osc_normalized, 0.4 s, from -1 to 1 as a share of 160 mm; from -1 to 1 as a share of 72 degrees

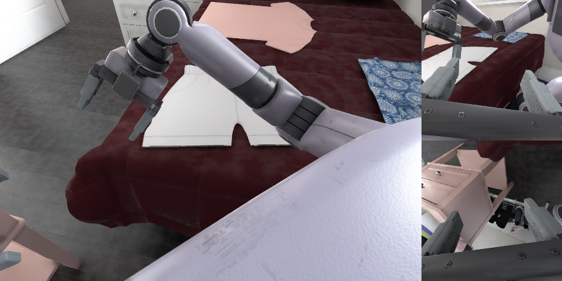R 495 -57 176, 17 62 -76, -61 -54 -58, 94. L 348 104 218, -5 -100 -7, -96 7 -26, 94. Camera 125 -43 467, 56 -36 -75, -54 -84 0

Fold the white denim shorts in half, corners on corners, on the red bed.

[0.112, -0.066, -0.103, -0.274, -0.203, 0.278, -1.00, 0.000, 0.000, 0.000, 0.000, 0.000, 0.000, -1.00]
